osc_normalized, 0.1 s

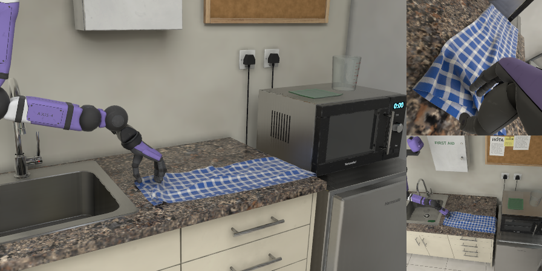R 327 -12 948, -7 0 -100, 100 -7 -7, 40, tips 15 21 122, 21 76 123, 4 76 123, -12 77 120, -28 77 107. Base. Camera -139 -1164 1451, 48 83 -28, 86 -50 1

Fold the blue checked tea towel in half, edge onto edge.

[-0.001, 0.007, -0.004, -0.002, 0.004, 0.002, 0.19, 0.000, 0.000, 0.000, 0.000, 0.000, 0.000, 0.000, -0.006, 0.000, 0.000, 0.000, 0.000, 0.000, 0.000, 0.000, 0.000, 0.000, 0.000]
